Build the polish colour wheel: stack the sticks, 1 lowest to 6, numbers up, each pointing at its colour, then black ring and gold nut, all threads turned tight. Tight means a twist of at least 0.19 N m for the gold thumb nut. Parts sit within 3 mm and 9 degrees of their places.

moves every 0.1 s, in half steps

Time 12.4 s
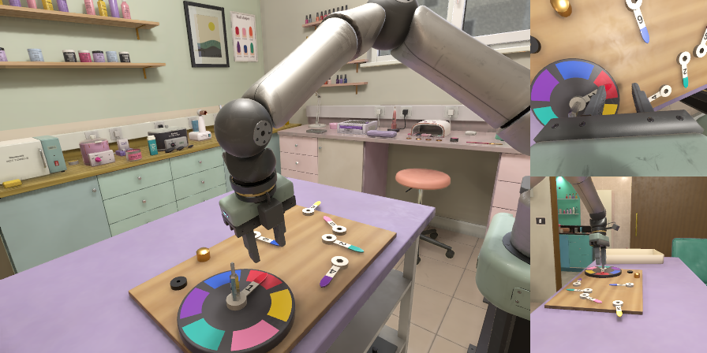C517 R497570365508596526579478557044e557476399

R520496526495432486500
R522496526495432488500
R522494524497432488500e534488525
R522494524497432488500e534490523
R522494524497432488500
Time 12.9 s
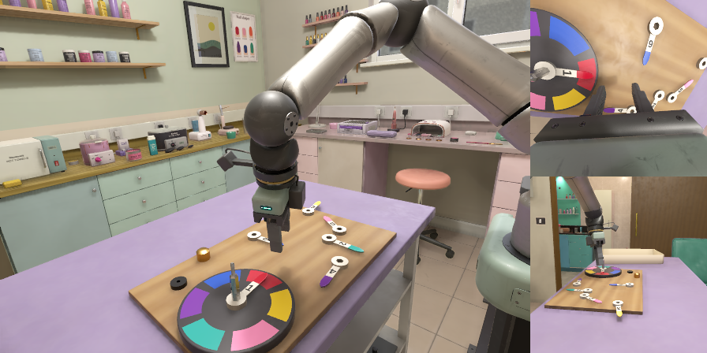C517 R503569372502597525525475594044e565474408

R524496526499432488500
R524496524499432488500
R524494522499432488500
R524494522501432490500
R524496522503432490500
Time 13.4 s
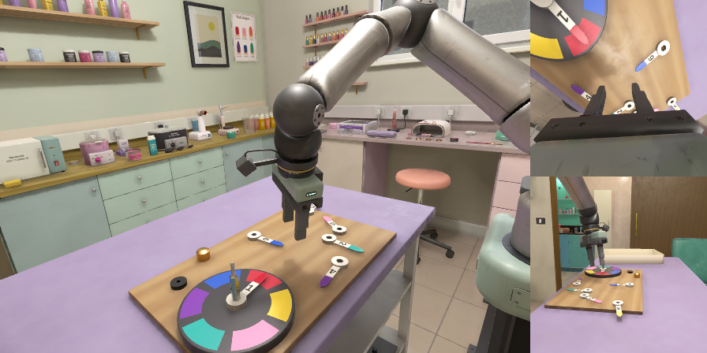C517 R510567379495597524461476589044e575474417

R524498522503432488492e533510533
R526498522503432488500e535512535
R528498522505434490500e537510533
R528498522505432492500e541510531
R526500520505432490500e539512529
